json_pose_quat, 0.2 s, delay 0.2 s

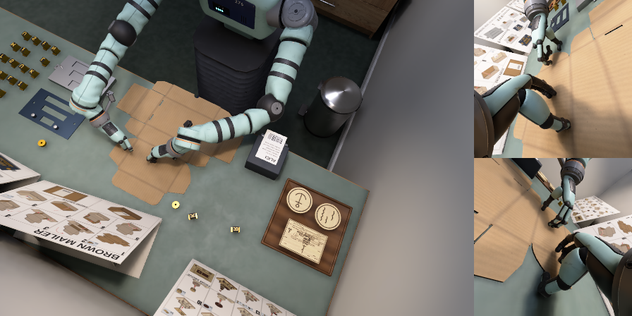R 670 -117 5, 6 18 -98, 31 93 19, 30, tips 13 10 91, 13 70 91, 5 37 62. L 648 30 15, 1 -1 -100, -57 82 -1, 53, tips 11 -4 104, 17 -69 106, 4 -72 105. Base. Camera 889 358 1022, -34 -10 -93, -47 88 8
{"right": {"position": [0.670, -0.117, 0.005], "rotation": [0.015, 0.159, 0.983, 0.093], "gripper": 0.030, "thumb": [0.013, 0.010, 0.091], "index": [0.013, 0.070, 0.091], "middle": [0.005, 0.037, 0.062]}, "left": {"position": [0.648, 0.030, 0.015], "rotation": [0.003, -0.301, 0.954, -0.005], "gripper": 0.053, "thumb": [0.011, -0.004, 0.104], "index": [0.017, -0.069, 0.106], "middle": [0.004, -0.072, 0.105]}, "base": [0.000, 0.000, 0.000]}

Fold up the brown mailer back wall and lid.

{"right": {"position": [0.674, -0.110, 0.001], "rotation": [-0.021, 0.140, 0.986, 0.092], "gripper": 0.032, "thumb": [0.013, 0.008, 0.091]}, "left": {"position": [0.648, 0.031, 0.000], "rotation": [0.002, -0.301, 0.954, -0.005], "gripper": 0.056, "thumb": [0.012, -0.005, 0.104], "index": [0.017, -0.073, 0.106], "middle": [0.004, -0.074, 0.105]}}
